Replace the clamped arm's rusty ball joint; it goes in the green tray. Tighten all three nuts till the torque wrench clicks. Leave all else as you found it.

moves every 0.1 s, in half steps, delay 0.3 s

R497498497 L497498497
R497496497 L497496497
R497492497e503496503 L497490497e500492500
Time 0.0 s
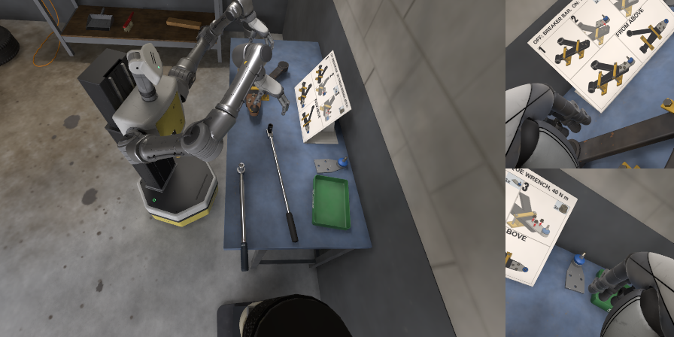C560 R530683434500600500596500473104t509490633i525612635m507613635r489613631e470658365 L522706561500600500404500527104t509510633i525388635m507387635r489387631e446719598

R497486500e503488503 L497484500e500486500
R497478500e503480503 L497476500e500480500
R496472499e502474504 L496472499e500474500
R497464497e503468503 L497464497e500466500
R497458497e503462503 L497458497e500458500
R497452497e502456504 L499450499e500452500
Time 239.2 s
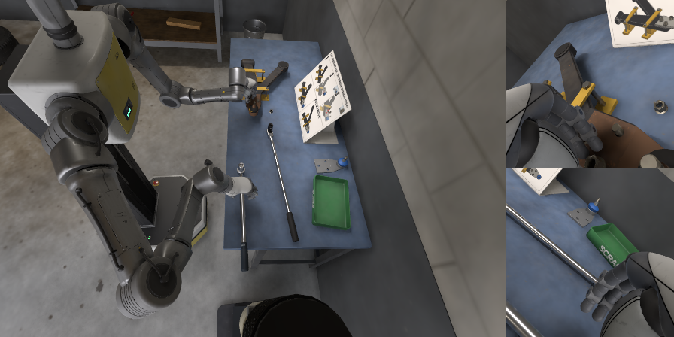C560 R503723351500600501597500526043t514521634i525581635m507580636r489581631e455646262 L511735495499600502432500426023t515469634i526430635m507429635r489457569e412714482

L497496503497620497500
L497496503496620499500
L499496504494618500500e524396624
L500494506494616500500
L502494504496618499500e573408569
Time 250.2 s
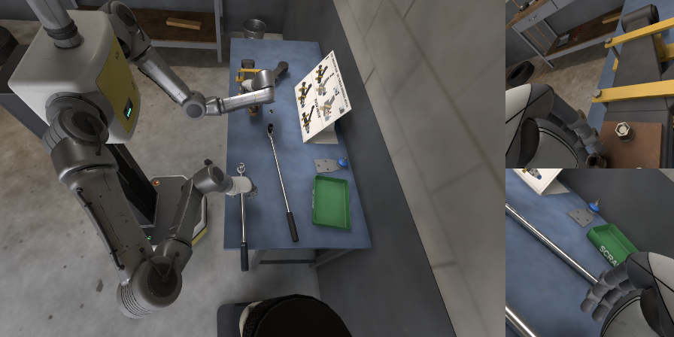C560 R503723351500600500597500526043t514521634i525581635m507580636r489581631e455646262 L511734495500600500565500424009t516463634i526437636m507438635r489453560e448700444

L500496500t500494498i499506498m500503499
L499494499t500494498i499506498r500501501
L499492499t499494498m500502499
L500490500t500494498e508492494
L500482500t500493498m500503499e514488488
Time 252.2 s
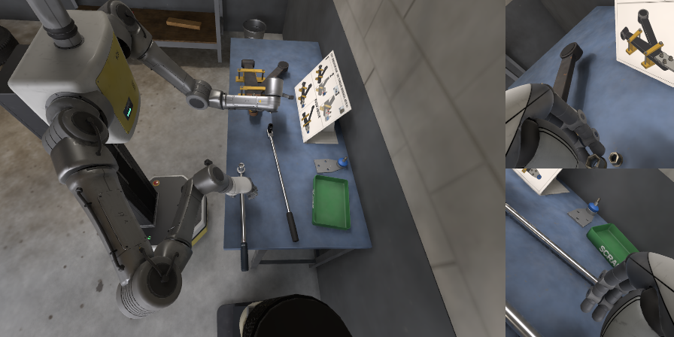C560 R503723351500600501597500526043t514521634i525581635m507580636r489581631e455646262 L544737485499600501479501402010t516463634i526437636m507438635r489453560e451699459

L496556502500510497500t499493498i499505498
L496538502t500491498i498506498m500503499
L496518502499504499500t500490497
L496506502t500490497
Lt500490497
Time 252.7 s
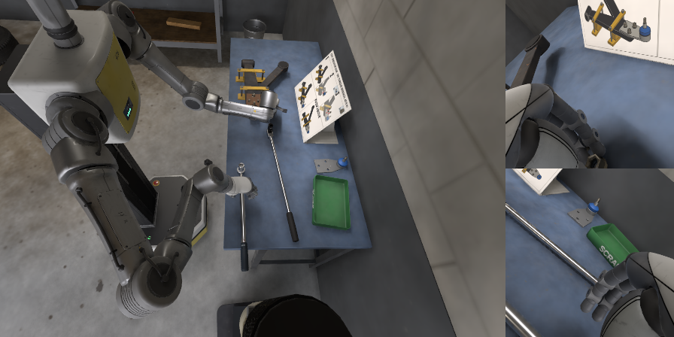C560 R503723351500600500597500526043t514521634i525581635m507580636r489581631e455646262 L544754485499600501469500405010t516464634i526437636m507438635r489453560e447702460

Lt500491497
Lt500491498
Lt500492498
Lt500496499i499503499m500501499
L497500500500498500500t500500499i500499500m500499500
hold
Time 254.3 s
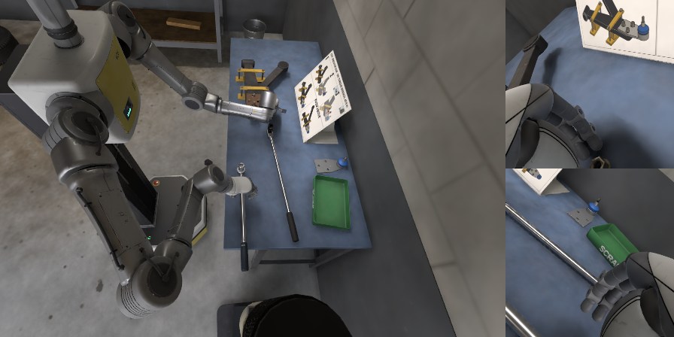C560 R503723351500600500597500526043t514521634i525581635m507580636r489581631e455646262 L544751485500600500468500405026t515471634i526428636m507429635r489455565e447702460

Lr500501502
hold
hold
hold
L496498504
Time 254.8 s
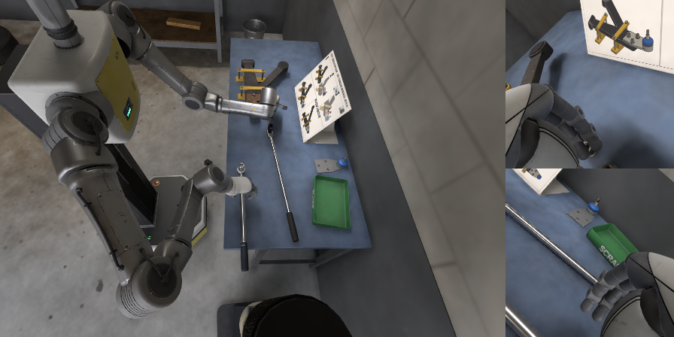C560 R503723351500600501597500526043t514521634i525581635m507580636r489581631e455646262 L544748485500600500468500405024t515469634i526430636m507429635r489457571e447702460

hold
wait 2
L497474500500512500500e495504526
L497446500500526500500e486506550
L496422504499540499500e484502578
L496410504497550500500e484496587
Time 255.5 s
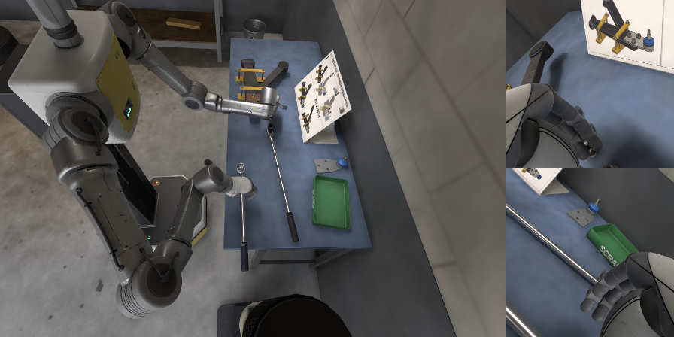C560 R503723351500600501597500526043t514521634i525581635m507580636r489581631e455646262 L544748485500600500468500405024t515469634i526430636m507429635r489457571e446702462

L486412509499566501500e476496590
L479424513499582501500e463498592
L468452525499594501500e444496604
L460478534497602500500e431490617
L453492538497606500500e429474625
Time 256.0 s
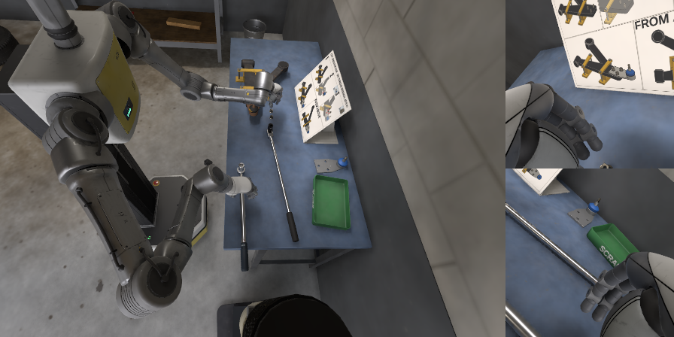C560 R503723351500600501597500526043t514521634i525581635m507580636r489581631e455646262 L542728486500600501430501428024t515469634i526430636m507429635r489457571e439703483

L452496540497608500500
L453496538497606500500
L452496537497606500500
L453494535496606499500e489422591
L454494537496606502500e509424569
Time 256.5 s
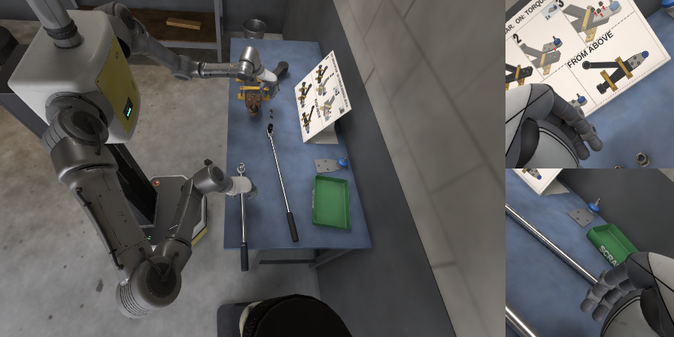C560 R503723351500600500597500526043t514521634i525581635m507580636r489581631e455646262 L532724494499600502401499510024t515469634i526430636m507429635r489457571e423695513

L456492535496606502500e531430549
L457494534497608500500e548438528
L465504528497606500500
L477512519497602503500e582452492
L487520507497592503500e589460479
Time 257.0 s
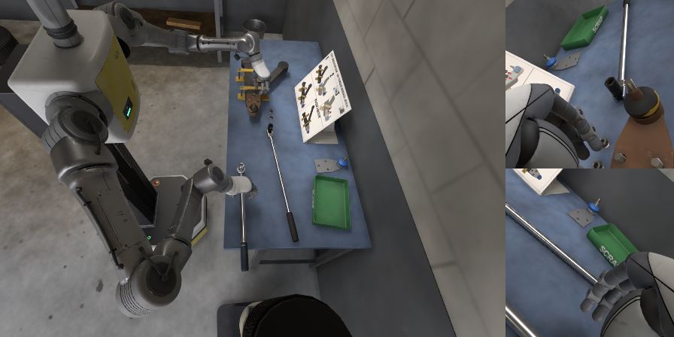C560 R503723351500600500597500526043t514521634i525581635m507580636r489581631e455646262 L521724503500600502449499586024t515469634i526430636m507429635r489457571e425678530

L496520502499580501500
L499518499500562503500
L499514499501546501500
L497506500501526501500
hold
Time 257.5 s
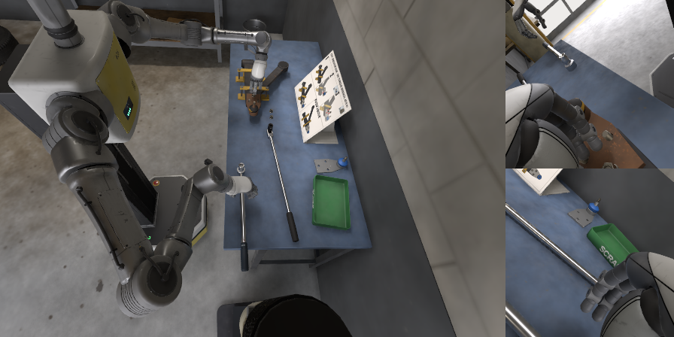C560 R504723351500600500597500526043t514521634i525581635m507580636r489581631e455646262 L517729506501600499527500596024t515469634i526430636m507429635r489457571e443670525

hold
hold
L499498499
hold
hold
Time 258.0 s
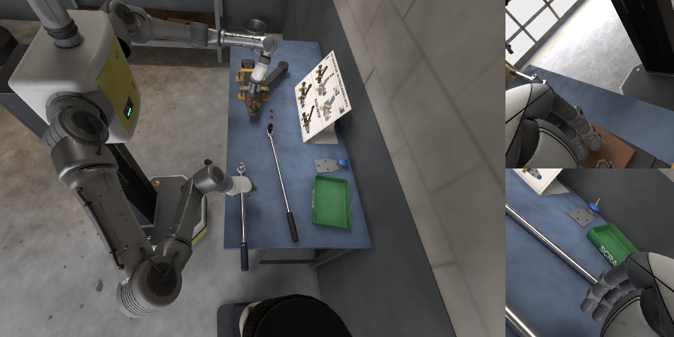C560 R503723351500600500597500526043t514521634i525581635m507580636r489581631e455646262 L517730506500600500542500591024t515469634i526430636m507429635r489457571e446669523

L498498496
hold
hold
L497498500
hold
L497506500
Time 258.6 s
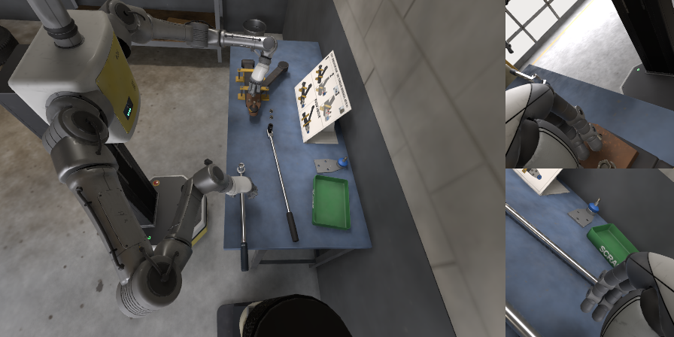C560 R503723351500600500597500526043t514521634i525581635m507580636r489581631e455646262 L517730506500600500542500591024t515469634i526430636m507429635r489457571e446669523

L497518500
L496526499
L496524499
L497516497
hold
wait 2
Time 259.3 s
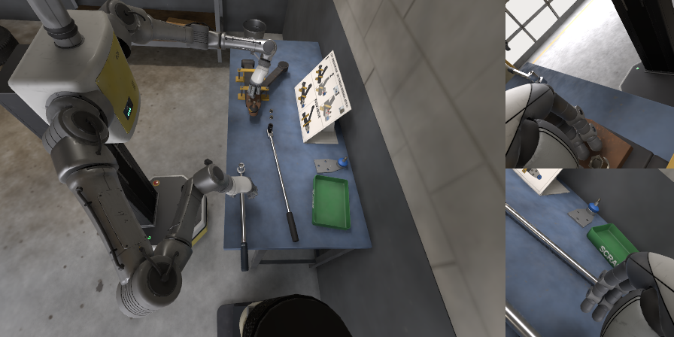C560 R503723351500600500597500526043t514521634i525581635m507580636r489581631e455646262 L517735506500600500541500591024t515469634i526430636m507429635r489457571e447671521

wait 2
Lt500497500i500504500m500503500
L497498500500498500500t501496500i500505500m500504500
L497498500500496500500t501496500i500506500m500504500
L497500500501494499500t501496500i500505500m500504500
L497498500501488499500t501496500m500504500
L497500500500476500500t500499500i500502500m500499500
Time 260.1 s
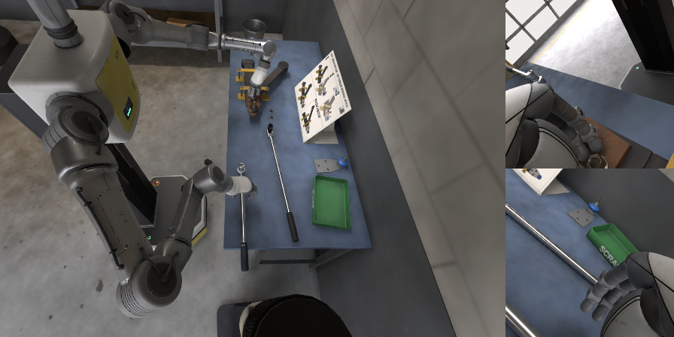C560 R503723351500600500597500526043t514521634i525581635m507580636r489581631e455646262 L517736506499600500541500591017t516466634i526433636m507432635r489457571e446671521

L497500500500440500500t501489497i499506498m500503498r500500499
L497500500500404500500t502479492i498510496m499507496r500500497
L494500503500386497500t502477491i498510496m499509496
L494500500500382497500t502479492i498510496m500509497r500500497
L496498499500382497500t501481494r500500497
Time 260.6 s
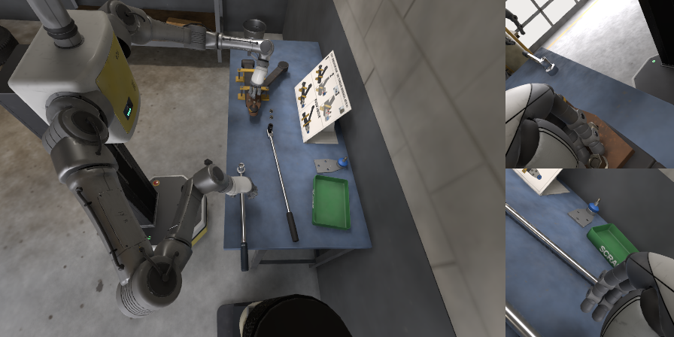C560 R504723351500600500597500526043t514521634i525581635m507580636r489581631e455646262 L517736506499600501511499599012t516465634i526437636m507436634r489457571e436675526

L499498499500382497500t501481493i497510496m500510496r500500497e402558487
L497500497500382497500t501482494i497510497r500500497
L497498497500380497500t501483494i498509497m499509496r500499497e441590428
L497498497501380496500t501484494i498508497r500499497
L499500499503380497500t500486495m500508497r500499497
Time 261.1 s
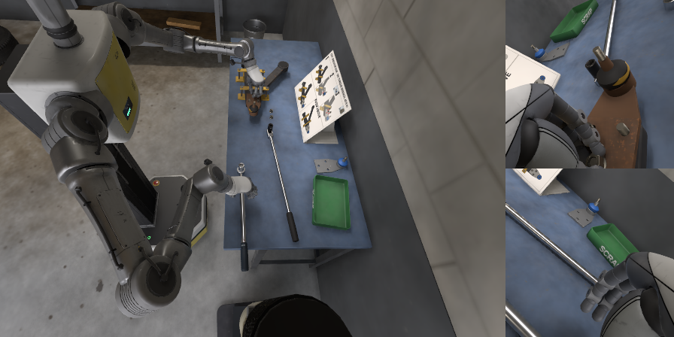C560 R503723351500600500597500526043t514521634i525581635m507580636r489581631e455646262 L517736506498600500421498561008t517462634i526438635m507436634r489457566e410688527

L500500497501382499500t500487496i498507498m500507497
L499498499503380500500t500487496r500499498
L499498499503380500500t500487496
L499500499504380501500t500487496r500498499
L499500499503382503500t500488496i498506498
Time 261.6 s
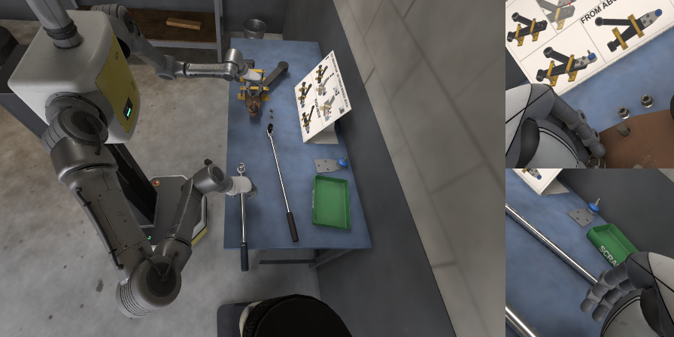C560 R503723351500600500597500526043t514521634i525581635m507580636r489581631e455646262 L517736505500600498407499462009t516462634i526438635m506436634r489455561e409709498

L499500499503382503500t500488496i498505498m500506498e603486405
L499500499501380501500t500489497
L499500499501380501500t500489497m500505498
L500498500500380503500t500489496i499505498
L500498500500388503500t500489496e618428424
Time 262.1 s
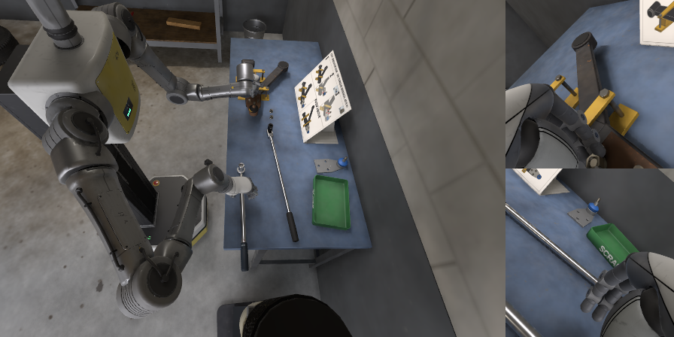C560 R503723351500600500597500526043t514521634i525581635m507580636r489581631e455646262 L517735505501600499486499401009t516463634i526438635m506436634r489453560e431710471

L497500497502428504500t499489497
Lt500487496m500506497e537472469
L496500499501494501500t500487496i498507498m500509496
Lt500486495
Lt499487496
